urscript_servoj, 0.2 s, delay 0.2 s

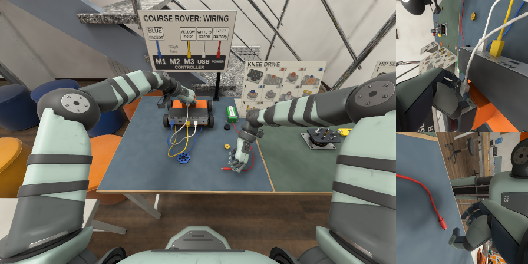R joints 134 17 12 102 -16 -70 -172, 394 -132 53, 2 49 -87, -100 2 -1, 14, tips 14 20 91, 14 58 91, 6 36 62, -8 34 55. L joints 119 12 41 61 7 -35 -112, 684 48 138, 57 2 -82, 9 99 9, 5, tips 16 -27 91, 16 -52 92, 5 -38 53, -9 -36 47. Torso joints 675. Base. Head 0 49. Camera 132 0 546, 66 0 -75, 0 -100 0
servoj([2.3300, 0.2997, 0.2061, 1.7721, -0.2857, -1.2272, -3.0074]) # right
rq_move(210) # right
set_thumb([0.014, 0.020, 0.091]) # right
set_index([0.014, 0.058, 0.091]) # right
set_middle([0.006, 0.036, 0.062]) # right
set_ring([-0.008, 0.034, 0.055]) # right
servoj([2.0769, 0.2016, 0.7139, 1.0613, 0.1271, -0.6142, -1.9625]) # left
rq_move(238) # left
set_thumb([0.016, -0.027, 0.091]) # left
set_index([0.016, -0.052, 0.092]) # left
set_middle([0.005, -0.038, 0.053]) # left
set_ring([-0.009, -0.036, 0.047]) # left
set_torso([0.675])
set_base([0.000, 0.000, 0.0000])
set_head([-0.0004, 0.8500])

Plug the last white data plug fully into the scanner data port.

servoj([2.3334, 0.2998, 0.2048, 1.7765, -0.2856, -1.2251, -3.0083]) # right
set_middle([0.006, 0.036, 0.063]) # right
set_ring([-0.009, 0.034, 0.055]) # right
servoj([2.0767, 0.1993, 0.7138, 1.0588, 0.1273, -0.6160, -1.9631]) # left
rq_move(228) # left
set_thumb([0.017, -0.024, 0.090]) # left
set_index([0.015, -0.055, 0.091]) # left
set_ring([-0.009, -0.035, 0.047]) # left
set_base([0.000, 0.000, 0.0001])
